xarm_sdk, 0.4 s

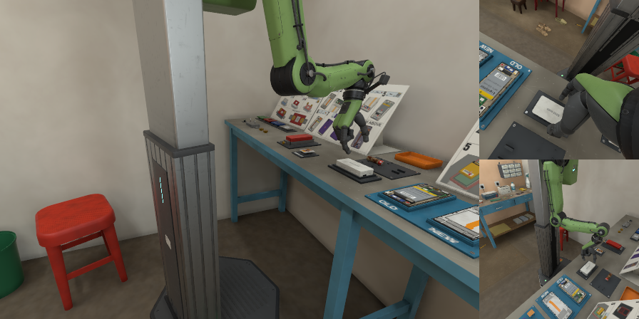R 377 -264 99, 34 -28 -90, -90 17 -40, 40, tips 15 9 124, 15 85 125, 6 43 75, -10 40 66. Base. Camera -344 -649 319, 54 77 -35, 82 -57 0
arm.set_servo_cartesian([376.7, -264.2, 99.0, -156.1, -11.0, -105.8])
arm.set_gripper_position(350)
arm.move_thumb(15.3, 9.5, 124.3)
arm.move_index(15.1, 84.7, 125.0)
arm.move_middle(5.7, 43.3, 74.6)
arm.move_ring(-10.0, 40.2, 66.2)
base.move(0.0, 0.0, 0.0)

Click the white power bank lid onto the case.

arm.set_servo_cartesian([376.5, -264.4, 107.3, -153.0, -10.4, -105.8])
arm.move_thumb(15.5, 8.9, 124.5)
arm.move_index(15.1, 84.6, 125.0)
arm.move_middle(5.7, 43.2, 74.6)
arm.move_ring(-9.8, 40.2, 65.6)
